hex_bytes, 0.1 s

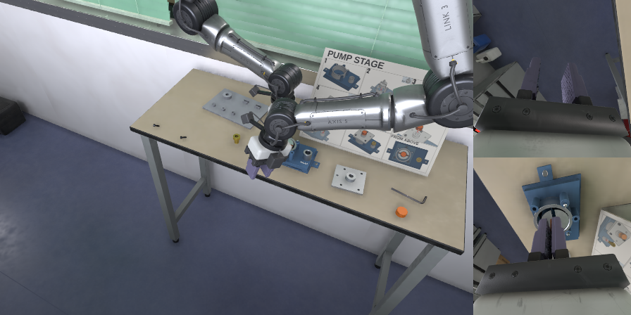R 133 691 781, 0 100 0, 45 0 89, 5. L 56 647 566, -27 96 -4, 88 26 40, 34. Base. Camera 798, 0 73 69, 100 0 0

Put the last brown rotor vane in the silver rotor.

809807833800800800FFF800800800800800800A48800800800
